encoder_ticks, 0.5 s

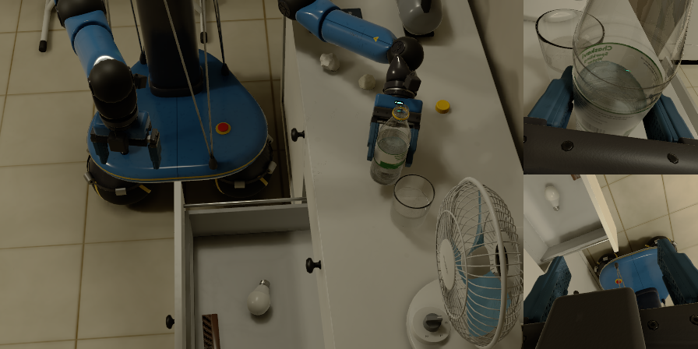R joints -17 57 58 0 -115 28, 680 -27 944, 0 0 -100, -19 -98 0, 94. L joints 39 29 78 -124 65 -57, 687 489 905, 90 -25 -37, -26 -97 3, 66. Torso joints 567. Camera 1577 177 2143, -57 3 -82, 7 100 -1
1850,2700,2707,2049,738,2372,94,2490,2376,2934,639,2793,1397,66,567

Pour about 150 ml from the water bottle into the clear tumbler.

1850,2699,2709,2049,737,2372,94,2491,2377,2932,636,2790,1382,57,568
